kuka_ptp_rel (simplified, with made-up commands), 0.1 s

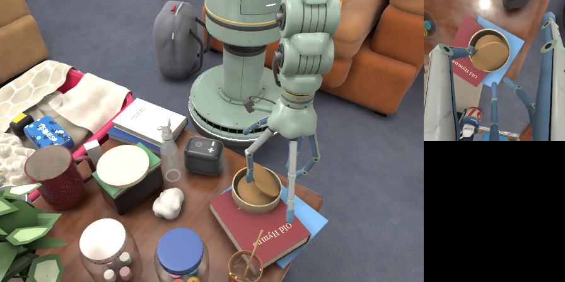R joints 7 30 1 8 0 18 -102, 652 -87 128, 9 -1 -100, -7 100 -2, 72, tips 0 -77 191, 131 -43 172, 17 23 193, -13 18 192, -130 -42 173. Torso joints 17. Camera 1075 -323 734, -66 12 -74, 18 98 0

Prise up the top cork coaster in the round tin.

PTP_REL {A1 0.22, A2 -0.18, A3 -0.03, A4 0.16, A5 0.63, A6 0.01, A7 -0.45}
GRIP(73.6)
SET_little({little_x 1.1, little_y 0.2, little_z 0.9})
